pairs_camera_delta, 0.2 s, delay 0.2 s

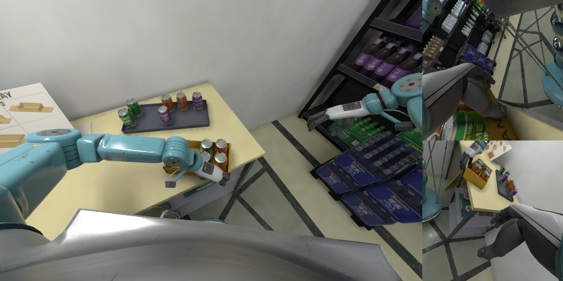R 431 -39 545, 0 57 82, -94 -28 19, 67, tips 15 6 125, 21 88 126, 4 88 125. L 5 155 552, 3 46 89, -97 -18 13, 60, tips 15 -9 125, 21 -85 125, 4 -84 125. Base. Camera 1420, 0 -56 -83

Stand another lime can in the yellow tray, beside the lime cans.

R: thumb thumb_x=+0 thumb_y=+0 thumb_z=+0 index index_x=+0 index_y=+0 index_z=+0 middle middle_x=+0 middle_y=+0 middle_z=+0 | L: position x=+8 y=-26 z=+18 rotation rx=+0.4 ry=-2.6 rz=-3.7 grip=+1 thumb thumb_x=+0 thumb_y=+0 thumb_z=+0 index index_x=+0 index_y=+0 index_z=+0 middle middle_x=+1 middle_y=+0 middle_z=+0 | base forward=+0 left=+0 turn_left=+0.0
